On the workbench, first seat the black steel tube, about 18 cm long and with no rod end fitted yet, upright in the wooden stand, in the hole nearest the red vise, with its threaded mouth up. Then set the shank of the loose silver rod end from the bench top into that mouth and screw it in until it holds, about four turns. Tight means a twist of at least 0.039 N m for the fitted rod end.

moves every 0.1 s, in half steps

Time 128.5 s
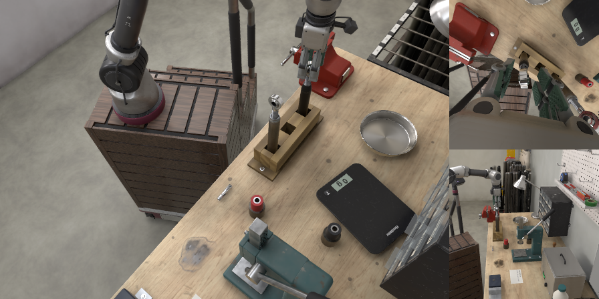C558 R541675420499600500467500405048

R498498502
hold
R498496502500500500462
hold
hold
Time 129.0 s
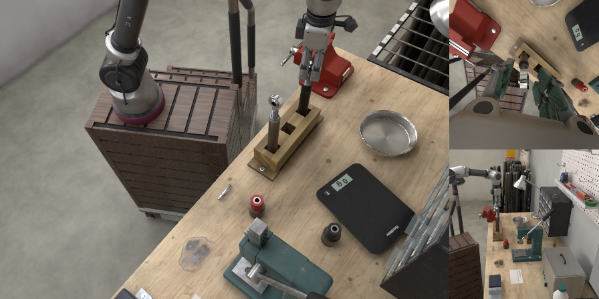C558 R541675420499600500472500404048

R497498505
hold
hold
hold
hold
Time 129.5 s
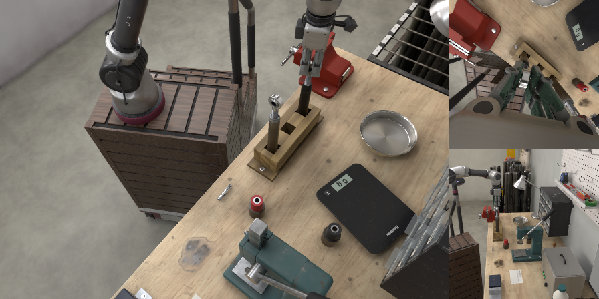C558 R541675420499600500471500404017

R498498502500524500500
R498500502500566500500
R498500502500596500500
R498502502500604500500
R498502502500606500500
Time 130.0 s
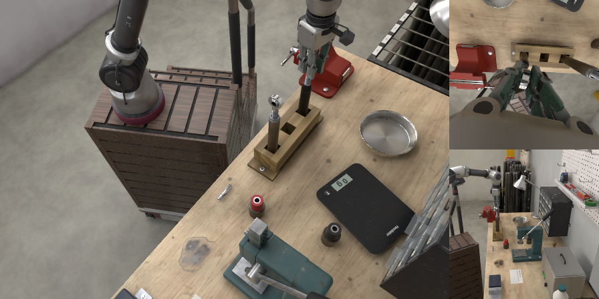C558 R541675420499600501415500447017

R498502502500606500500
R498502502500606500500
R498502502500606500500
R498502502500606500500
R500502502498606500500
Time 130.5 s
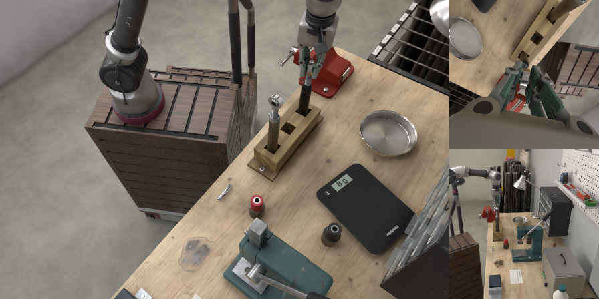C558 R541675420499600501410499543017

R501502504498606500500
R498502502500606498500
R498502502500606498500
R498502502500606500500
R500502502498606500500
